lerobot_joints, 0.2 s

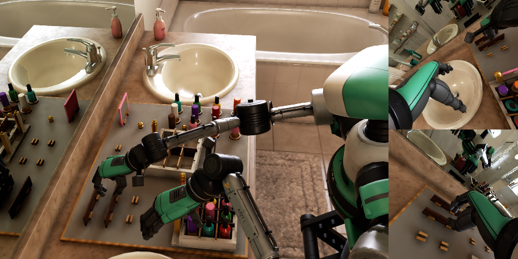R joints 84 2 -64 52 27 -66 49, 734 20 88, 19 0 -98, 98 0 19, 20, tips 14 30 124, 24 64 125, 6 64 125, -10 40 66, -21 39 60. L joints 103 59 -74 118 66 -92 65, 517 200 206, 0 0 -100, -98 -17 0, 96, tips 15 12 123, 21 -106 124, 4 -106 125, -13 -107 122, -28 -104 102. Torso joints 211. Base. Camera 393 776 972, 10 -76 -64, -99 -12 -1
{"right_j1.pos": 83.8, "right_j2.pos": 1.8, "right_j3.pos": -63.7, "right_j4.pos": 52.2, "right_j5.pos": 26.7, "right_j6.pos": -65.7, "right_j7.pos": 49.0, "right_grip.pos": 20, "right_thumb_x.pos": 14.4, "right_thumb_y.pos": 29.9, "right_thumb_z.pos": 124.1, "right_index_x.pos": 23.5, "right_index_y.pos": 64.5, "right_index_z.pos": 125.1, "right_middle_x.pos": 6.0, "right_middle_y.pos": 64.4, "right_middle_z.pos": 125.0, "right_ring_x.pos": -9.6, "right_ring_y.pos": 40.1, "right_ring_z.pos": 66.2, "right_little_x.pos": -21.3, "right_little_y.pos": 39.4, "right_little_z.pos": 59.7, "left_j1.pos": 102.9, "left_j2.pos": 58.8, "left_j3.pos": -73.7, "left_j4.pos": 117.8, "left_j5.pos": 66.0, "left_j6.pos": -91.7, "left_j7.pos": 65.3, "left_grip.pos": 100, "left_thumb_x.pos": 15.1, "left_thumb_y.pos": 12.0, "left_thumb_z.pos": 123.1, "left_index_x.pos": 21.1, "left_index_y.pos": -105.7, "left_index_z.pos": 124.2, "left_middle_x.pos": 4.0, "left_middle_y.pos": -106.2, "left_middle_z.pos": 125.3, "left_ring_x.pos": -12.5, "left_ring_y.pos": -106.9, "left_ring_z.pos": 121.6, "left_little_x.pos": -28.1, "left_little_y.pos": -104.4, "left_little_z.pos": 102.2, "t1.pos": 210.7, "forward.pos": 0.0, "left.pos": 0.0, "turn_left.pos": 0.0}

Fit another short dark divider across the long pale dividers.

{"right_j1.pos": 82.2, "right_j2.pos": 1.4, "right_j3.pos": -64.2, "right_j4.pos": 50.9, "right_j5.pos": 25.8, "right_j6.pos": -63.2, "right_j7.pos": 49.1, "right_grip.pos": 17, "right_thumb_x.pos": 15.4, "right_thumb_y.pos": 31.9, "right_thumb_z.pos": 124.1, "right_index_x.pos": 23.6, "right_index_y.pos": 62.5, "right_index_z.pos": 125.1, "right_middle_x.pos": 6.0, "right_middle_y.pos": 62.4, "right_middle_z.pos": 125.0, "right_ring_x.pos": -9.7, "right_ring_y.pos": 40.1, "right_ring_z.pos": 65.9, "right_little_x.pos": -21.0, "right_little_y.pos": 39.4, "right_little_z.pos": 59.5, "left_j1.pos": 102.9, "left_j2.pos": 58.8, "left_j3.pos": -73.7, "left_j4.pos": 117.8, "left_j5.pos": 66.0, "left_j6.pos": -91.7, "left_j7.pos": 65.2, "left_grip.pos": 100, "left_thumb_x.pos": 15.1, "left_thumb_y.pos": 12.0, "left_thumb_z.pos": 123.1, "left_index_x.pos": 21.1, "left_index_y.pos": -105.7, "left_index_z.pos": 124.2, "left_middle_x.pos": 4.0, "left_middle_y.pos": -106.2, "left_middle_z.pos": 125.3, "left_ring_x.pos": -12.5, "left_ring_y.pos": -106.9, "left_ring_z.pos": 121.6, "left_little_x.pos": -28.1, "left_little_y.pos": -104.4, "left_little_z.pos": 102.2, "t1.pos": 210.7, "forward.pos": 0.0, "left.pos": 0.1, "turn_left.pos": 0.0}
